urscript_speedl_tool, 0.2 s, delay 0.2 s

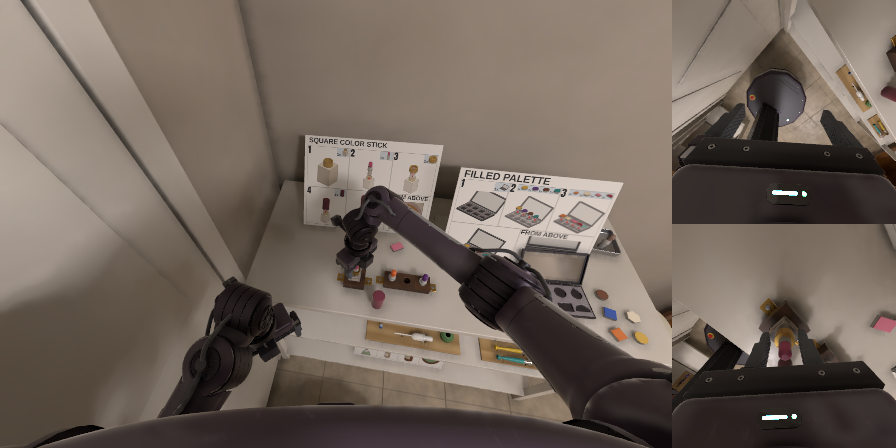R 56 736 395, 0 100 0, 73 0 69, 40. L -133 618 153, 0 100 0, 84 0 54, 110. Base. Camera 1632, 0 80 61, 100 0 0

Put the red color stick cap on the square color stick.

speedl(in_tool([-0.001, 0.000, -0.015, 0.00, 0.00, -0.39]), a=5) # right
rq_move(163) # right
speedl(in_tool([0.000, 0.000, 0.000, 0.00, 0.00, 0.00]), a=5) # left
rq_move(0) # left
set_base([0.000, 0.000, 0.00])
